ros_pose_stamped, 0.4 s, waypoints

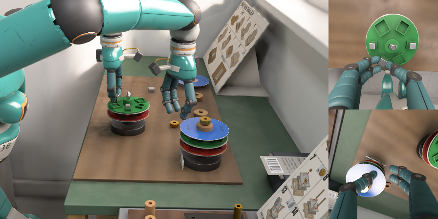R 559 30 138, 0 0 -100, -59 80 -1, 26, tips 0 -22 146, 12 21 147, -12 21 146. L 372 169 105, 3 4 -100, 7 -100 -4, 8, tips 0 12 145, 12 -14 146, -12 -11 145. Base. Camera 571 -882 567, -5 90 -43, 100 7 5
right_pose: {position: {x: 0.5591, y: 0.0305, z: 0.1383}, orientation: {x: -0.313, y: 0.950, z: -0.003, w: 0.001}}
right_gripper: {position: 0.0257}
right_thumb: {thumb_x: 0.0000, thumb_y: -0.0219, thumb_z: 0.1456}
right_index: {index_x: 0.0115, index_y: 0.0207, index_z: 0.1466}
right_middle: {middle_x: -0.0115, middle_y: 0.0211, middle_z: 0.1463}
left_pose: {position: {x: 0.3721, y: 0.1693, z: 0.1047}, orientation: {x: -0.999, y: -0.033, z: -0.014, w: 0.020}}
left_gripper: {position: 0.0077}
left_thumb: {thumb_x: 0.0000, thumb_y: 0.0123, thumb_z: 0.1452}
left_index: {index_x: 0.0115, index_y: -0.0145, index_z: 0.1461}
left_middle: {middle_x: -0.0115, middle_y: -0.0107, middle_z: 0.1450}
base: {forward: 0.0000, left: 0.0000, turn_left: 0.000}

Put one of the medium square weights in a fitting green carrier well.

right_gripper: {position: 0.0254}
right_thumb: {thumb_x: 0.0000, thumb_y: -0.0216, thumb_z: 0.1456}
right_index: {index_x: 0.0115, index_y: 0.0205, index_z: 0.1465}
right_middle: {middle_x: -0.0115, middle_y: 0.0212, middle_z: 0.1462}
left_pose: {position: {x: 0.3721, y: 0.1694, z: 0.1095}, orientation: {x: -0.999, y: -0.033, z: -0.014, w: 0.020}}
left_gripper: {position: 0.0000}
left_thumb: {thumb_x: 0.0000, thumb_y: 0.0087, thumb_z: 0.1439}
left_index: {index_x: 0.0115, index_y: -0.0082, index_z: 0.1438}
left_middle: {middle_x: -0.0115, middle_y: -0.0101, middle_z: 0.1447}
base: {forward: -0.0001, left: 0.0001, turn_left: 0.000}
